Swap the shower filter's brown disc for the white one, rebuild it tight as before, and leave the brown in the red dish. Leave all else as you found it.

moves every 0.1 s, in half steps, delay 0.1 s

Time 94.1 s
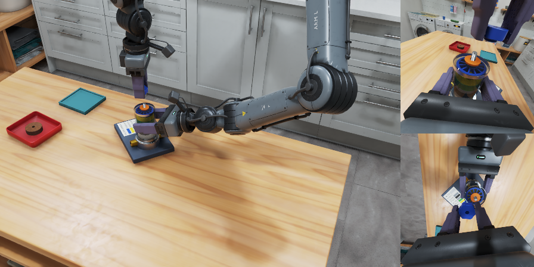C538 R459656490500600500497500400036e416555543 L456677487408526530532500595061e565611429

R507516478500490500500
R500514493499496502500
R501504498
hold
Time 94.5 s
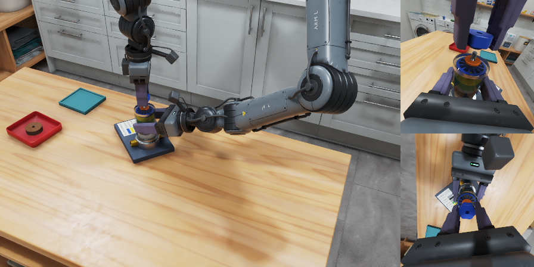C538 R460658486500600500504500400036e420556537 L456677487408526531532500595061e565611429

hold
R500504500501500498500
R500508500
R500510500
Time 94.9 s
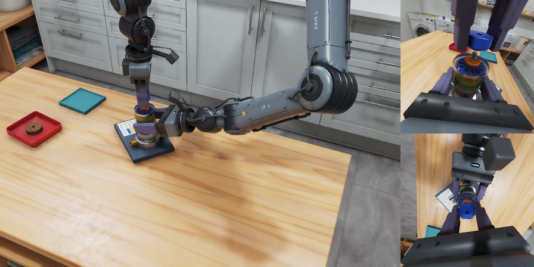C538 R461659486500600500504500400036e420556537 L456677487408526531532500595061e565611429

R500512500
R500510500
R500508500
hold
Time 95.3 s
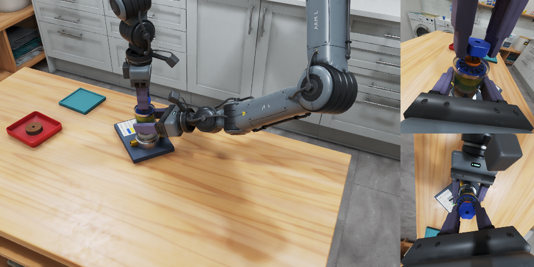C538 R461661486500600500504500400036e420558537 L456677487408526531532500595061e565611429

hold
R498500499
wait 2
R500504500
R500506500500508500500
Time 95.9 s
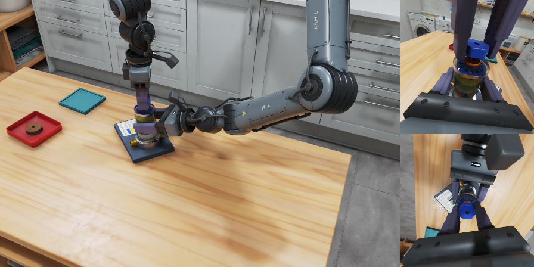C538 R461661486500600500504500400036e420558537 L456677487408526531532500595061e565611429

R501504498499550502500
R501502498500594500500
R501502498500614500500
R501502498500618500500e499512504
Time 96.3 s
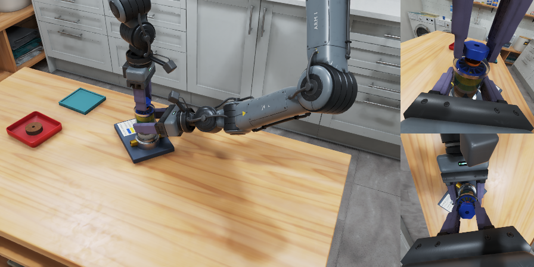C538 R461662486500600500469500405036e420561538 L456677487408526531532500595061e565611429

R501502498500620500500
R501502498500620500500e500500500
R500502497500620500500
R500502497500620500500e500500500
